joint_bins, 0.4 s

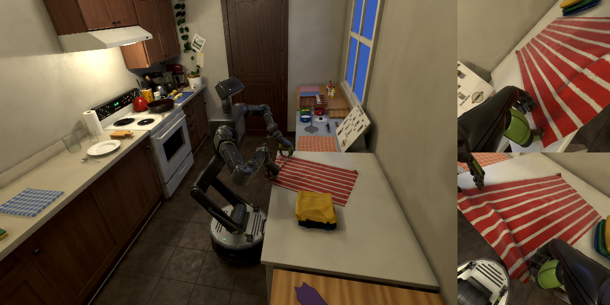R joints 68 60 -92 140 51 -71 82, 298 -141 859, -34 16 -93, 94 13 -32, 0, tips 16 45 122, 21 58 126, 4 54 123, -12 52 121, -28 53 109. L joints 55 60 -83 134 28 -65 64, 381 159 844, 2 -1 -100, -94 33 -2, 41, tips 15 -19 125, 21 -75 126, 4 -75 126, -12 -75 122, -28 -77 110. Torso joints 413. Base. Camera 459 -1439 1795, -27 83 -49, 96 24 -11

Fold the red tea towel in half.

128 128 128 128 128 128 128 0 128 128 128 128 128 128 128 128 128 128 128 128 128 128 128 123 126 126 123 122 132 129 104 128 125 128 128 129 128 128 129 128 128 132 128 128 133 128 128 128 128 128
